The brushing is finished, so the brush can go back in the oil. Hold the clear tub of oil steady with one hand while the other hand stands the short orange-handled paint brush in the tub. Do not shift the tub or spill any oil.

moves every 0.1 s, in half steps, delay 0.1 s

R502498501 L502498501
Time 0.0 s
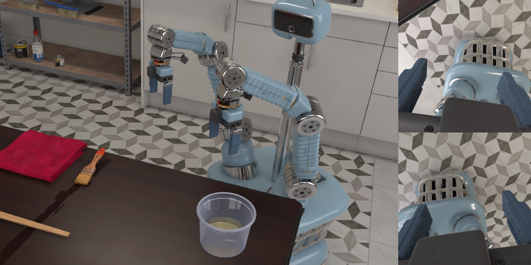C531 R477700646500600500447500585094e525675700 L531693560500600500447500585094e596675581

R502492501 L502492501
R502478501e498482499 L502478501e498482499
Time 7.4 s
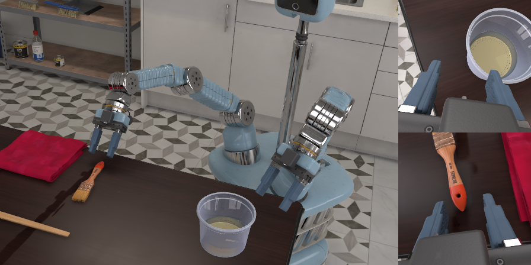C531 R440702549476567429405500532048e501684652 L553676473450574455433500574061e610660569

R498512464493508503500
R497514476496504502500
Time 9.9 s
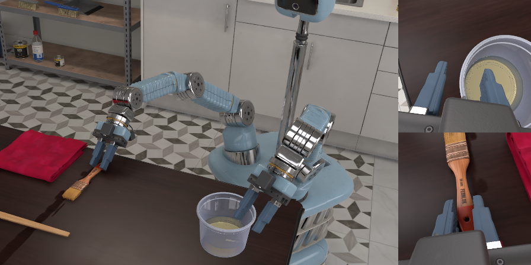C531 R440706541471563428407500537023e502686647 L539685460450574456433500574046e596669557

R501498503500500500493 L494506498
R502490504500500500504 L497502501500500500497
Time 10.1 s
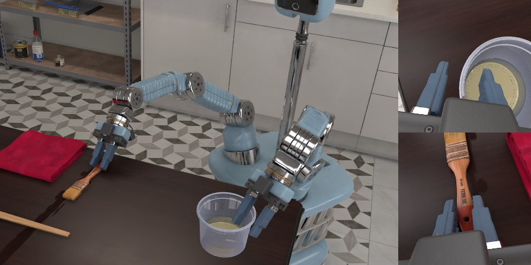C531 R440706541471563428407500537023e502686647 L538687460450575456433500575043e595669556

R504478505
R513458506498502496500 L502496501499500502497
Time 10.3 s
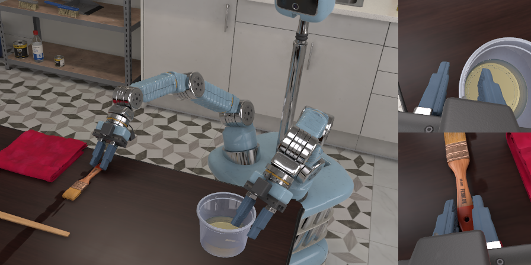C531 R440706541471563428407500537023e502686647 L537687459450575456433500575040e595669556

R523444509497502491500
R540440508495506482500 L502496504500500500497
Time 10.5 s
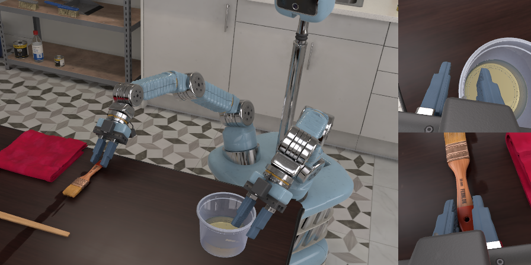C531 R441701542472563428408502538023e503686646 L537687459450574455433500575037e595669556

R557444505494508474500
R570446504491510467500 L501496503500500500497
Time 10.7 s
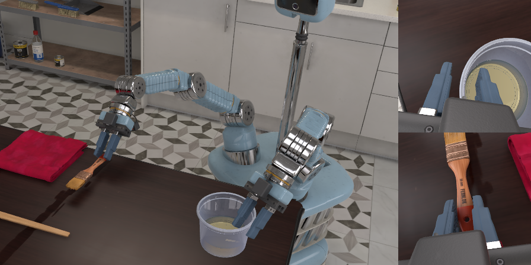C531 R446695542475564428409509540023e506684646 L537687459450574456433500575034e595669556

R574448505492510463500
R575448503492510463500 L501496503498500499497
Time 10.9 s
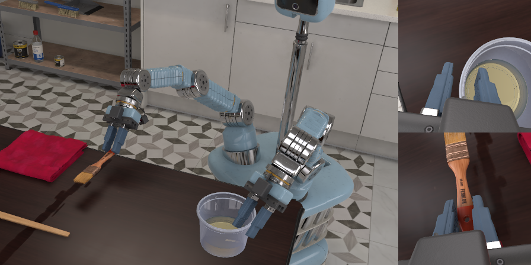C531 R453690542480565426412522543023e508682647 L537687459450574456433500575031e595669556

R575448503492510463500
R574450502490510462500 L501496503500500500497
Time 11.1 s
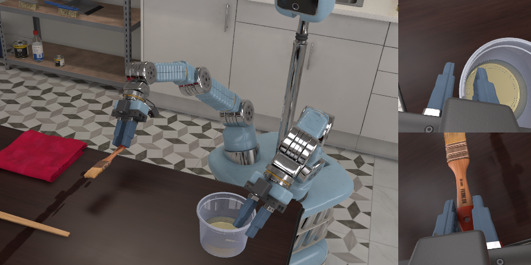C531 R461685542486565425418534546023e510679647 L537687459450574455433500575028e595669556

R573450499490510462500
R569456494492510463500 L501496503500500500497
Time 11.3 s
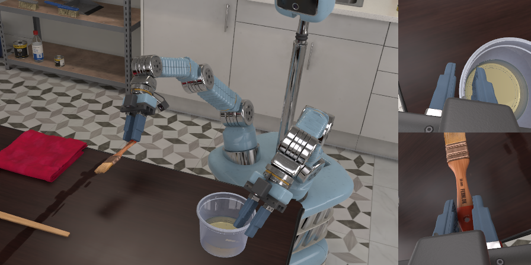C531 R468680542492564424425547547023e512677648 L537687459450574456433500575025e595669556

R564458491492510463500
R561462489492510463500 L501496503500500500497
